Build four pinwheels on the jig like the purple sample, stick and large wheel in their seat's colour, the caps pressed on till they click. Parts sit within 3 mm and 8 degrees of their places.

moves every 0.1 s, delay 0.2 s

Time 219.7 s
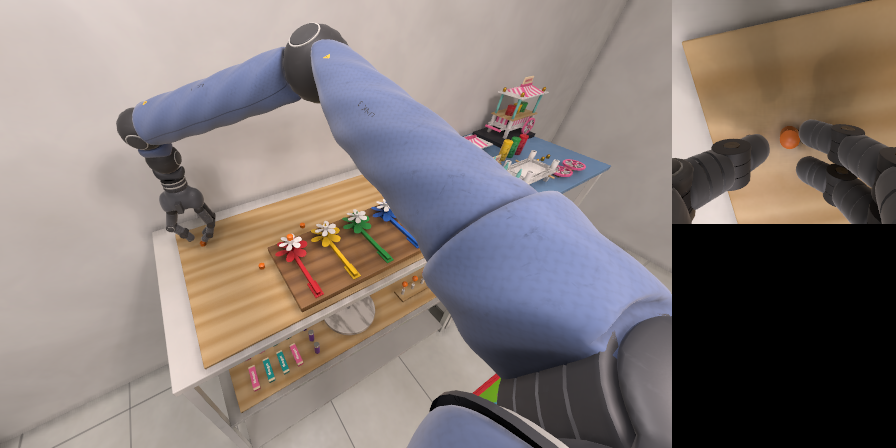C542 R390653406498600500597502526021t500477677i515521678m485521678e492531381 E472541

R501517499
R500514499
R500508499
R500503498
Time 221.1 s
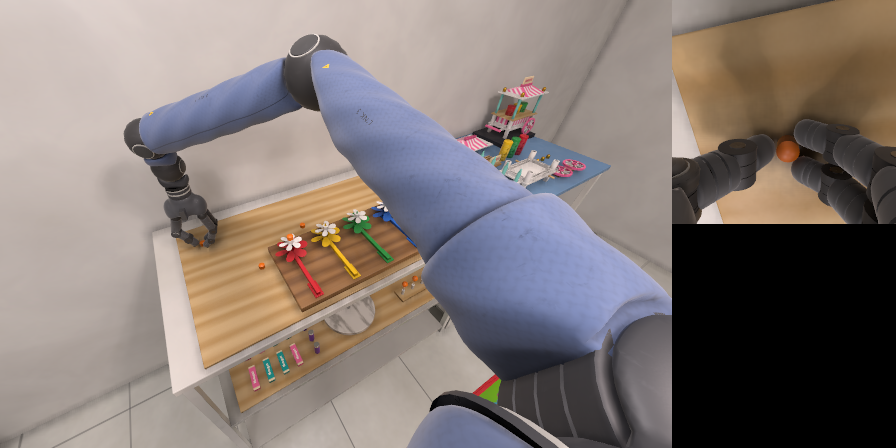C542 R391659406498600500597502526012t500482677i515516678m485516678e492535381 E472541

Rt500500499i500495500m500500499
Rt500500499i500495500m500500499
Ri500494500
Rt500506498i500499499m500496499
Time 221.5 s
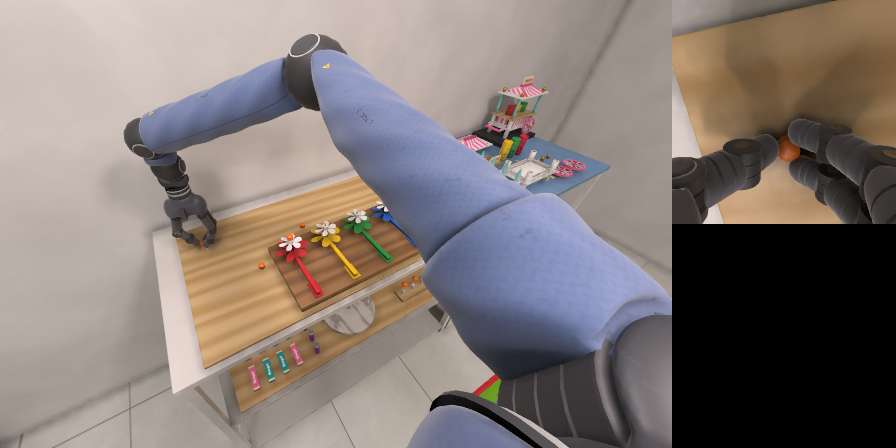C542 R391659406498600500597502526007t500485678i515512678m485515679e492535381 E472541

Ri500500499
Rt500506499
hold
hold
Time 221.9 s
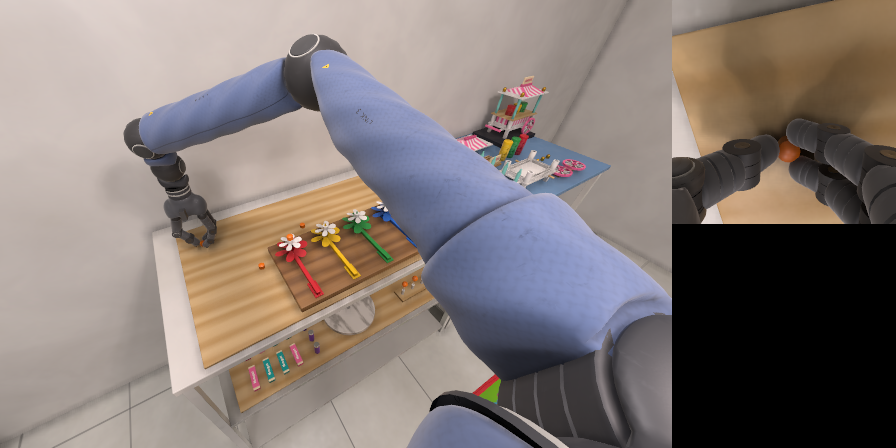C542 R391659406498600500597502526006t500485677i515511678m485515678e492535381 E472541

R503493499
R510485499
R528479499
R547478499
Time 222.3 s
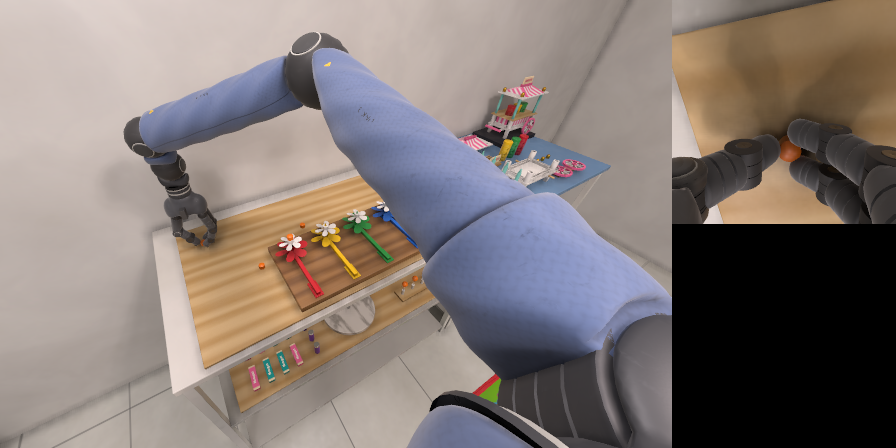C542 R392657406498600500597502526006t500486677i515512678m485515678e493534381 E472541

R561482500t500503499i500497499
R567485501e561483513
R568488500e562484510
R568488500
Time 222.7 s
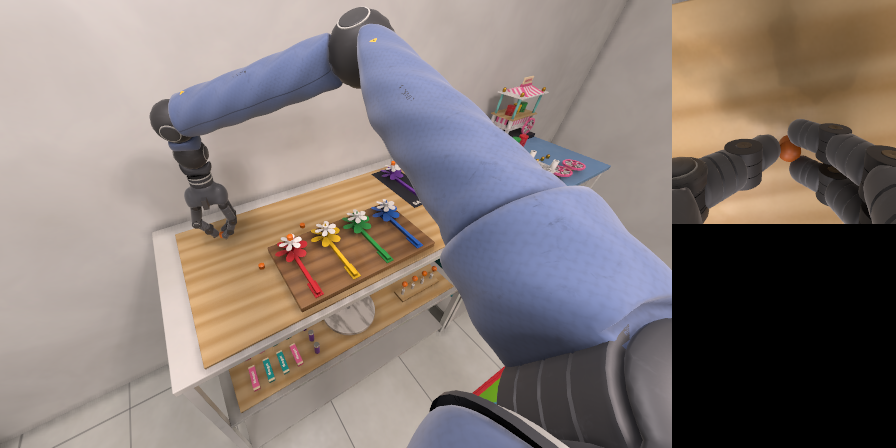C542 R412649406498600501597502526006t500486677i515512678m485515678e512526386 E472541

R568488500
R568488500499500498500
R568488500
R568488500e563489494
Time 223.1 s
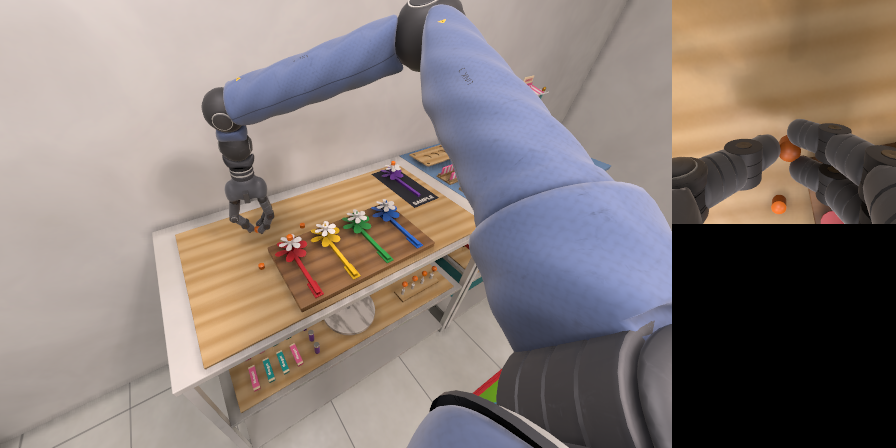C542 R441644406498600501597502526006t500485678i515512678m485515678e540520389 E472541

R569488500
R567488500
R560490500
R551492500
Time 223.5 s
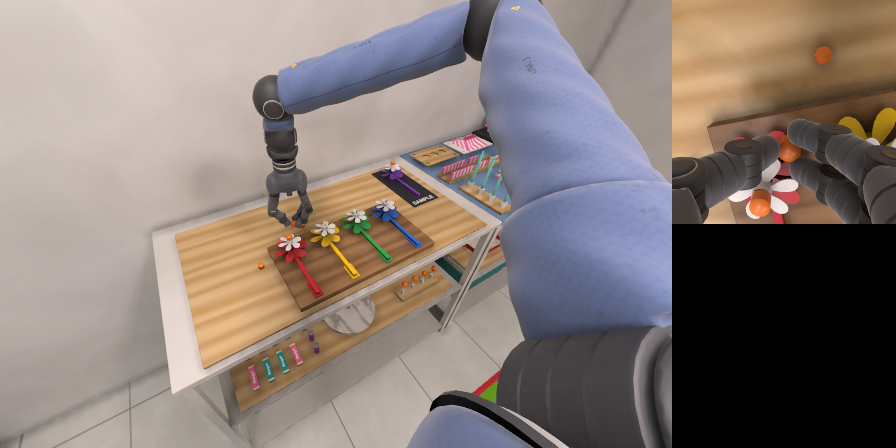C542 R466639406498600501597502526006t500485678i515512678m485515678e567516387 E472541

R534496500e530497491
R520499499e515498495
R508500499
hold
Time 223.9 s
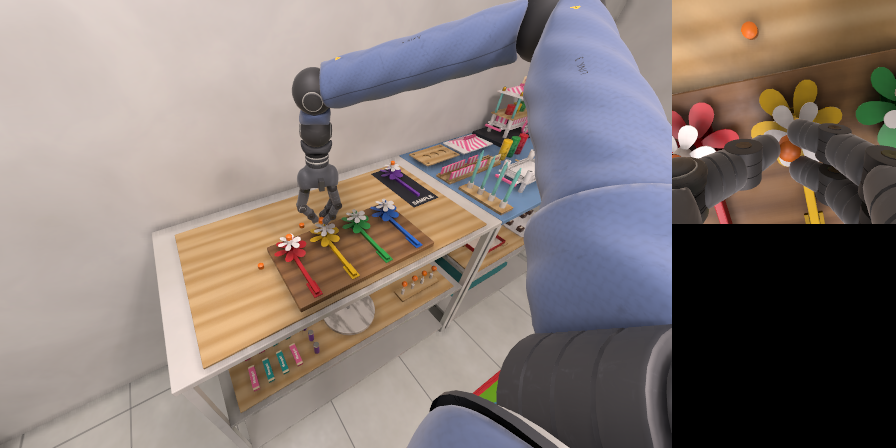C542 R487635406498600500597502526006t500485678i515512678m485515678e587516382 E472541

R500501499
hold
hold
R500502499
R499505499
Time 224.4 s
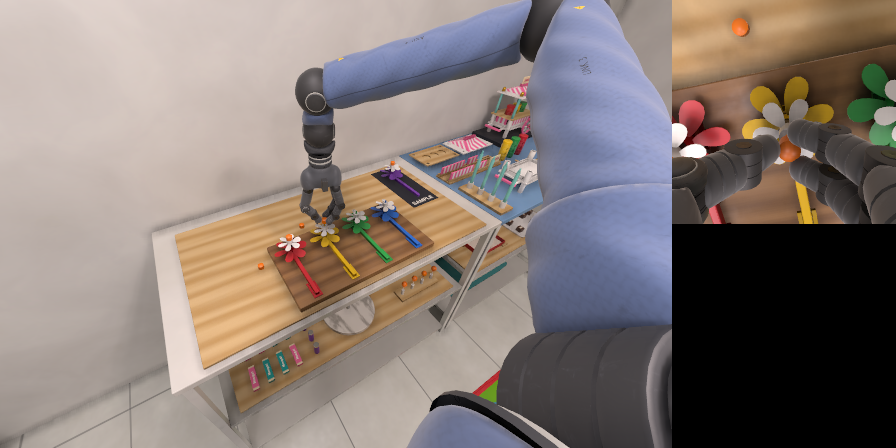C542 R489636406499600500597501526006t500485678i515512678m485515678e589516381 E472541

R499508499
R499508499
R500505499
R500502499
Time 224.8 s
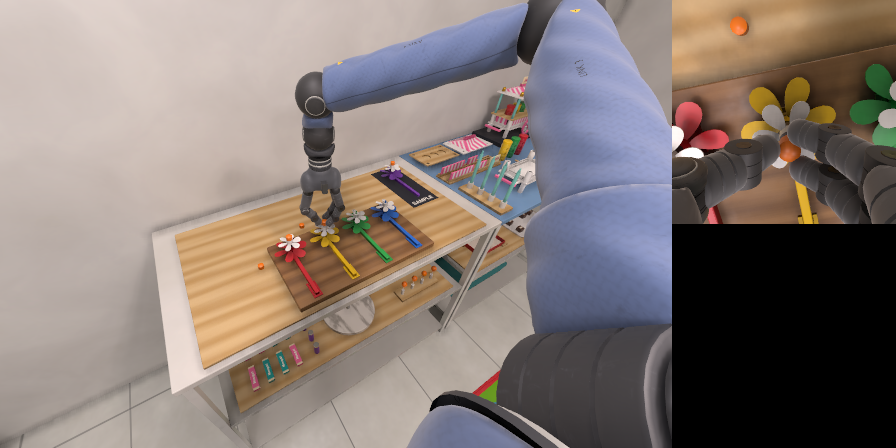C542 R489638406499600500597501526006t500485678i515512678m485515678e589517382 E472541

hold
hold
Rt500502499i500499499m500498499
Rt500499500i500499500m500499500
Rt500498500i500502500m500502500
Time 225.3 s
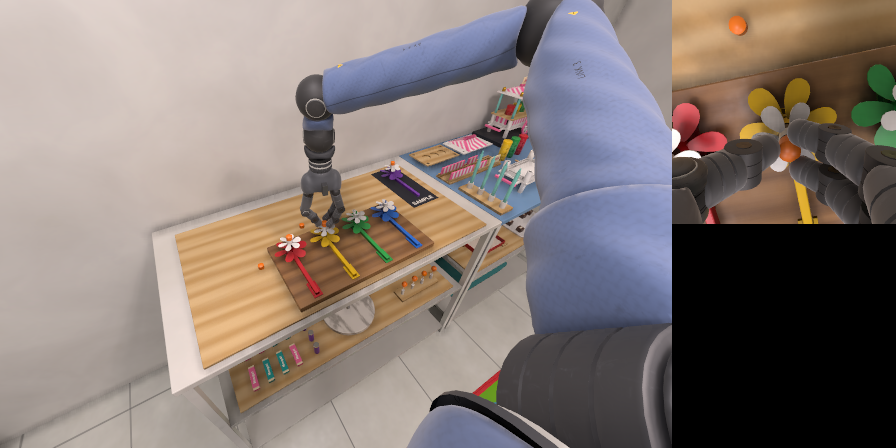C542 R489639406499600500597501526006t500485678i515512678m485515678e589518382 E472541

Rt500497500i500503500m500503500
Rt500496500i500505500m500505500
Rt500495500i500507500m500506500
Rt500497499i500505500m500503500
